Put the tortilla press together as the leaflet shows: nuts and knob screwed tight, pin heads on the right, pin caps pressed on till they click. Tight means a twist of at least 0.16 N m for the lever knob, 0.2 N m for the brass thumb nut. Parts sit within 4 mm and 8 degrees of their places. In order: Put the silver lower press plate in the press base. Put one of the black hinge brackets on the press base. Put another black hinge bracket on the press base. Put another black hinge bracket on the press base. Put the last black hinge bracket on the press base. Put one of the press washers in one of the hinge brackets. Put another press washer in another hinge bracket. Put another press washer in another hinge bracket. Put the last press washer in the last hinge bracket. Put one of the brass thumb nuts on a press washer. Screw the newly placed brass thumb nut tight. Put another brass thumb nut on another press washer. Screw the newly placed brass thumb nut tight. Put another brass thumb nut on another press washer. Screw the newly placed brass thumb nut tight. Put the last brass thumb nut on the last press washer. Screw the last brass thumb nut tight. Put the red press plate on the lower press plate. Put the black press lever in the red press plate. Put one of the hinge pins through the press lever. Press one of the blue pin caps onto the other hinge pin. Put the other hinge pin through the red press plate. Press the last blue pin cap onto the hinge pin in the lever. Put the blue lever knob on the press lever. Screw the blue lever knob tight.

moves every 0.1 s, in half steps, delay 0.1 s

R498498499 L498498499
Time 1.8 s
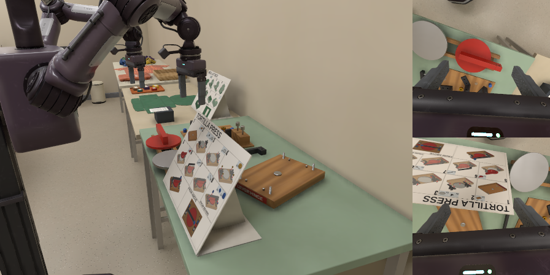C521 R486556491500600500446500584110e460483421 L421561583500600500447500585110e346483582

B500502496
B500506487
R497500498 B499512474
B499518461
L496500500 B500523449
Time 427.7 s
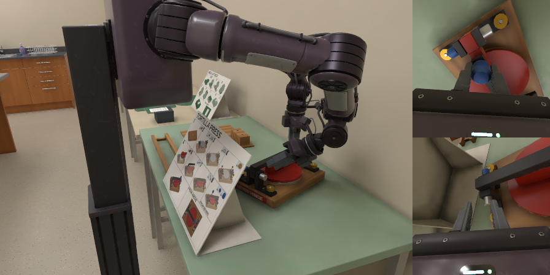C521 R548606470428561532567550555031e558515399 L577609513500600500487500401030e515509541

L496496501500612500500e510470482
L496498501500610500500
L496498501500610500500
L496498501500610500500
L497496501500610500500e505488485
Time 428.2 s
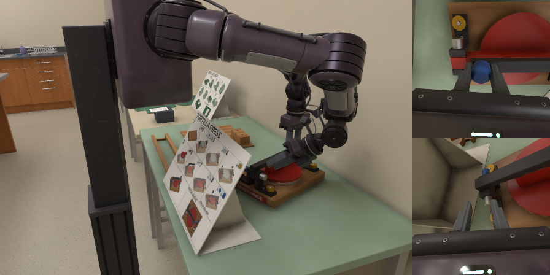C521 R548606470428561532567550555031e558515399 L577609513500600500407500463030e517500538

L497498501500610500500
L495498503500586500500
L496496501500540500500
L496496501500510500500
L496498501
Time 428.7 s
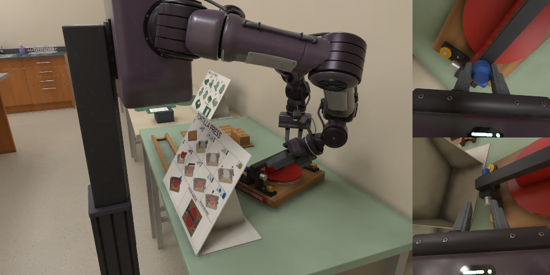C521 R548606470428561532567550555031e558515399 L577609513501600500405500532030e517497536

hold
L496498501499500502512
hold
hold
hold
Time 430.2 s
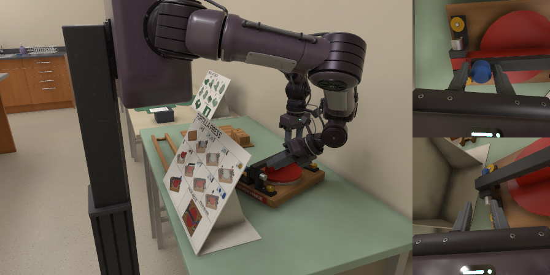C521 R548606470428561532567550555031e558515399 L577609513500600500419500441042e516504540

L497498501500432500460
L496498501500468500460
L496498501500492500460
hold
L496498501500500500468
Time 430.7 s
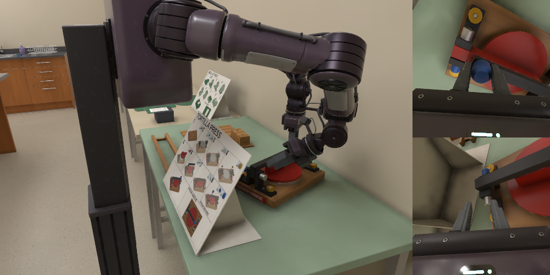C521 R548606470428561532567550555031e558515399 L577609513500600500448500415031e515508541

hold
L497498501500522500500
L498498499500558500500
L496498499500580500500
L496498501500588500500
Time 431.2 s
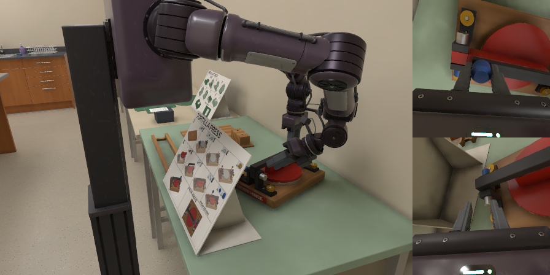C521 R548606470428561532567550555031e558515399 L577609513500600500421500439031e516505539

L496498501500590500500
L496498501500588500500
L496498501500588500500
L496498501500588500500
L496498501500568500500
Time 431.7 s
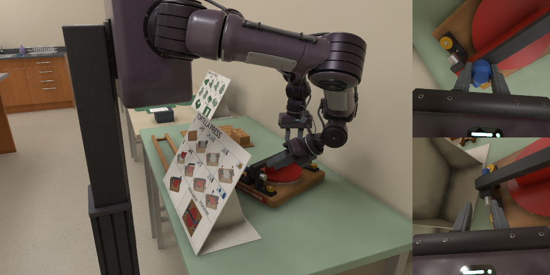C521 R548606470428561532567550555031e558515399 L577609513500600500402500519031e517499537

L496498501500532500500
hold
hold
L497498503500500500511
hold
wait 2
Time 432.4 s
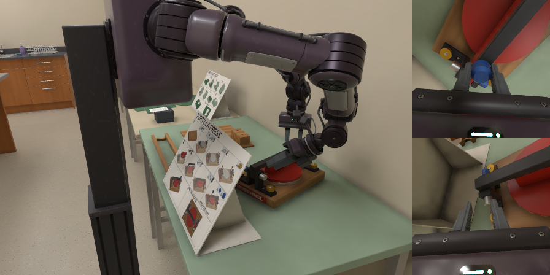C521 R548606470428561532567550555031e558515399 L577609513500600500406500534031e517498536

hold
L496498501
L496498501500492500500
L496498499500452500500
L497500501500408500500
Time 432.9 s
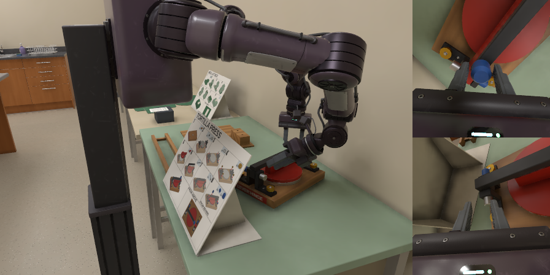C521 R548606470428561532567550555031e558515399 L577609513500600500403500526042e517499537

L497500501498388499500
L495498503500386500500
L496498501500386500500
L496498501501384498500
L496498501500384500500
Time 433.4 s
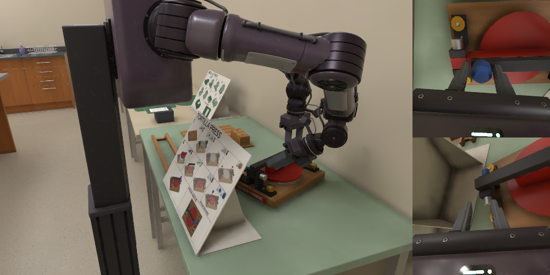C521 R548606470428561532567550555031e558515399 L577609513500600500430500429042e515507541

L496498501500386500500
L496500501500386500500
L496500501500386500500
L497498501500384500500
L496498501500384500500
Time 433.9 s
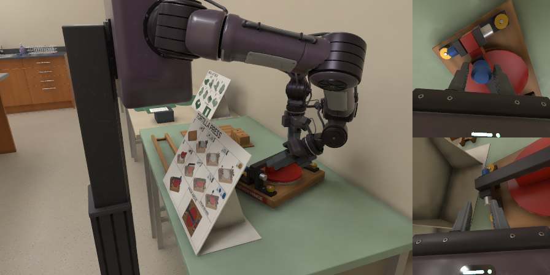C521 R548606470428561532567550555031e558515399 L577609513500600500532500405042e514515542

L496498501500386500500
L496498501500386500500
L496498501500386500500
L496500501500384500500e501512490
L496500501500384500500e506504489
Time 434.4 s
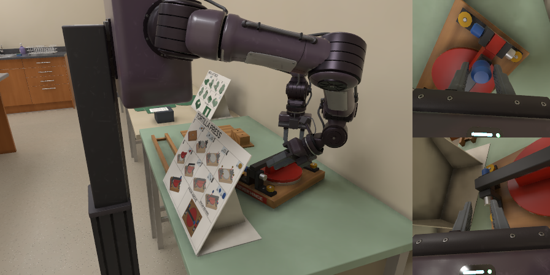C521 R548606470428561532567550555031e558515399 L577609513500600500597500474042e512520542

L497498501500394500460
L497496501500434500460e506500489
L496498501500476500460
hold
hold
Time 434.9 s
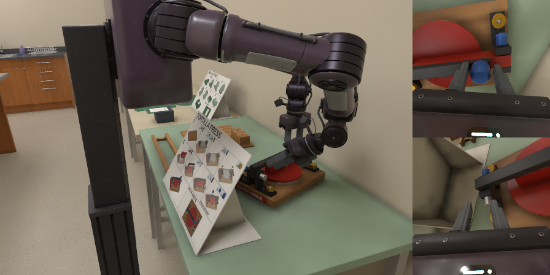C521 R548606470428561532567550555031e558515399 L577609513500600500589500546035e512520542

L497498501500500500469
L497498501500506500500
L496498501500538500500
L496498501500572500500
L496498501500586500500
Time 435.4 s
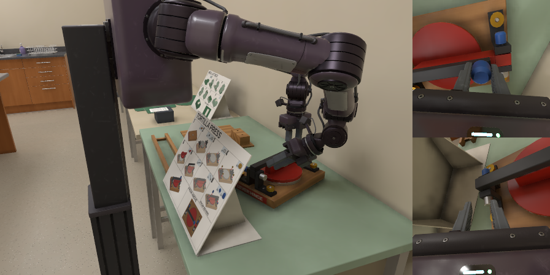C521 R548606470428561532567550555031e558515399 L577609513500600500596500528031e512519542

L496498501500590500500
L496498501500590500500
L496498501500588500500
L496498501500590500500
L496498501500584500500
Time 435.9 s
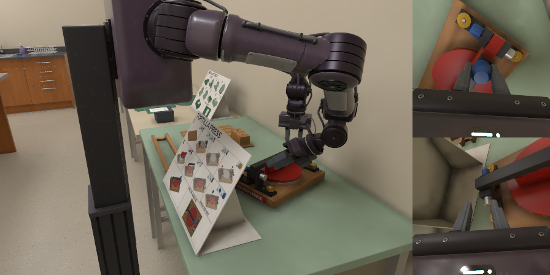C521 R548606470428561532567550555031e558515399 L577609513500600500585500447031e514515542

L493498502500556500500
hold
hold
hold
L491498501502532501500e506488489
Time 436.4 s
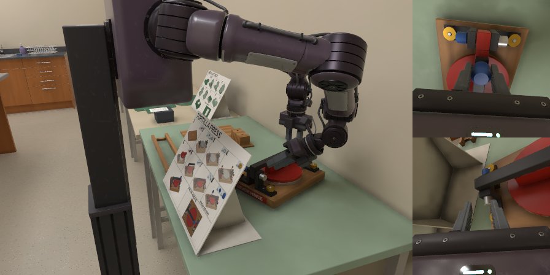C521 R548606470428561532567550555031e558515399 L577609513501600500564499423031e514514542

L492498499502560501500
L494498500500570500500
L495498503500566500500
L494498504499544502500
hold
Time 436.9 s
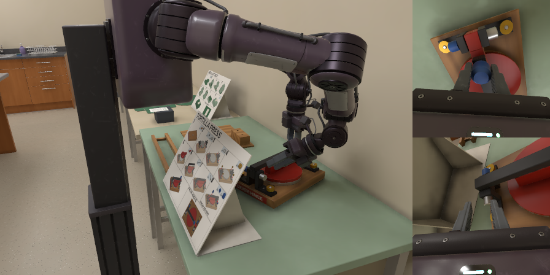C521 R548606470428561532567550555031e558515399 L577609512500600500521500402032e515510541

hold
hold
L494498504503504499515
hold
hold
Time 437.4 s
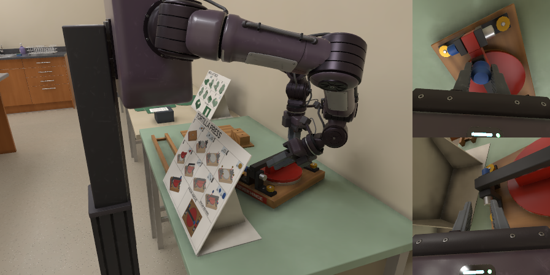C521 R548606470428561532567550555031e558515399 L577609512500600500517500402031e515509541

hold
hold
L496498501
hold
hold
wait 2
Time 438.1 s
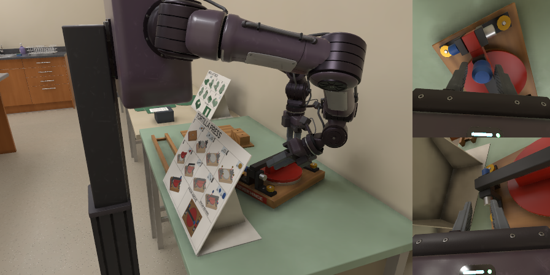C521 R548606470428561532567550555031e558515399 L577609513500600500516500401046e515509541

R496478501 L496482501
R496454501 L496460501
R498424499 L497432501
R496398499 L496412499e503440505
R496386501 L496394501e499416502
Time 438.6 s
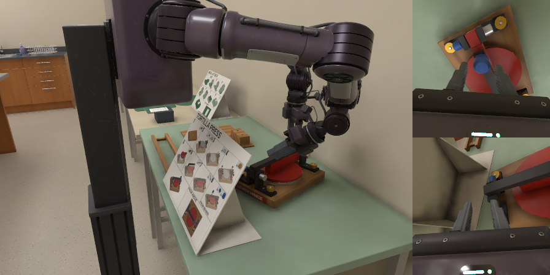C521 R548590470428562532567549555031e558507392 L577596513501600500516500401046e514500544

R496390501 L496386501e495408496
R496414501 L496388501e493414489
R496444501 L496398501499500502500e490422484
R497474501 L497424503e492446485
R497492501 L497452501e494464486
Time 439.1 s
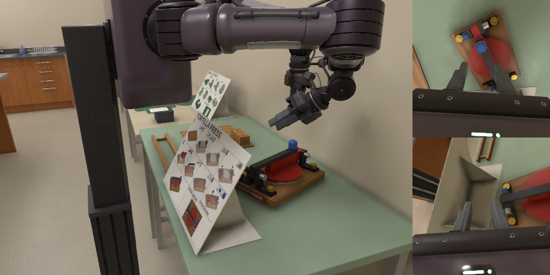C521 R548571470428562532567549555031e557499387 L577568513500600500516500401046e511478544

L497478501
L497492501
hold
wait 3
R495498503
hold
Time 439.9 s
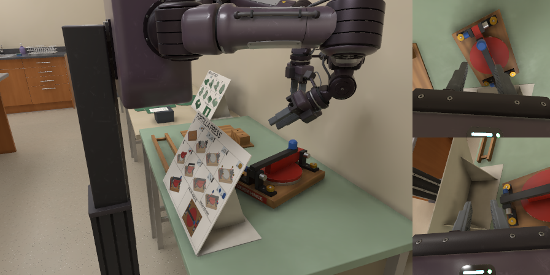C521 R548571470428561532567550555031e557499387 L577565513500600500516500401046e511475543

hold
hold
hold
hold
hold
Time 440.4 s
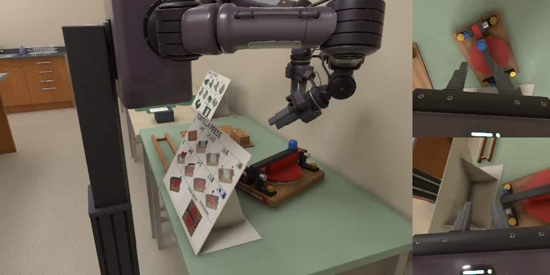C521 R548571470428561532567550555031e557499387 L577565513500600500516500401046e511475543

hold
hold
hold
hold
hold
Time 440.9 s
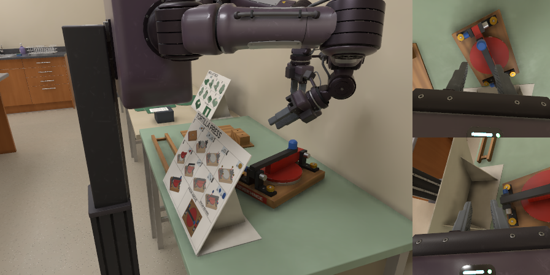C521 R548571470428561532567550555031e557499387 L577565513500600500516500401046e511475543

done
